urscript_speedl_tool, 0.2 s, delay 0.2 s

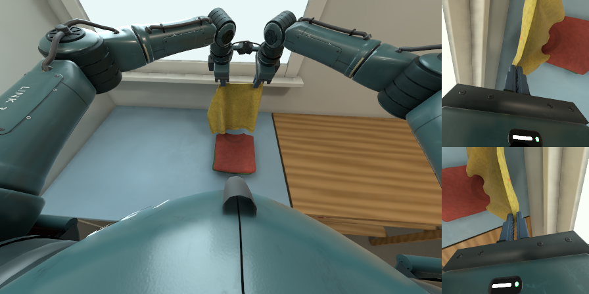R 137 298 549, -5 90 43, 2 -43 90, 7. L 9 295 552, 5 90 43, -3 43 -90, 2. Base. Head 5 52. Camera 615, 0 79 62, 100 0 0

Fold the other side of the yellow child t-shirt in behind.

speedl(in_tool([0.000, 0.000, 0.000, 0.00, 0.00, 0.00]), a=5) # right
rq_move(237) # right
speedl(in_tool([0.000, 0.000, 0.000, 0.00, 0.00, 0.00]), a=5) # left
rq_move(255) # left
set_base([-0.055, 0.055, 0.00])
set_head([0.00, 0.00])
